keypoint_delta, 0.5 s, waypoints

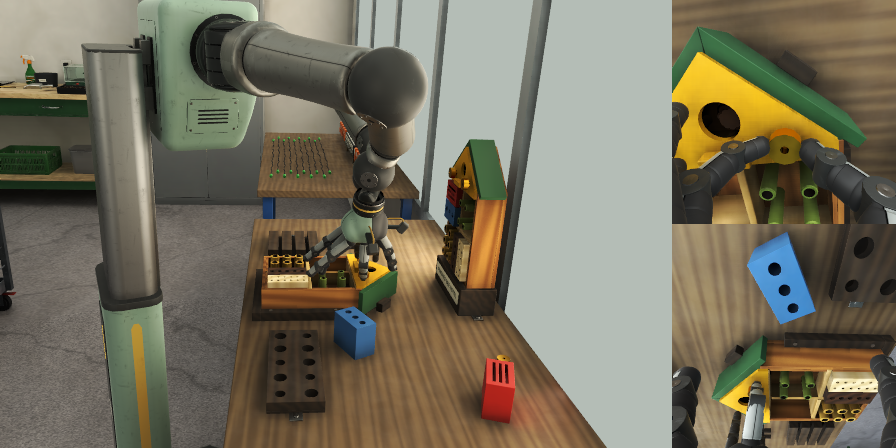R 63 477 1092, -7 95 30, -98 0 -21, 126, tips 0 -75 145, 23 103 129, 0 74 147, -23 103 129. L 89 562 1266, 0 100 6, -12 6 -99, 21, tips 0 20 144, 23 -78 145, 0 -18 146, -23 -84 143. Base. Camera 659, 1 33 94, 100 -4 0

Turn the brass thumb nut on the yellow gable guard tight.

R500500500495499499504500501t500500500i500500500m500500500r500500500 L495500501496499518517501478t500495498i500500500m500508498r500504502 B500500500
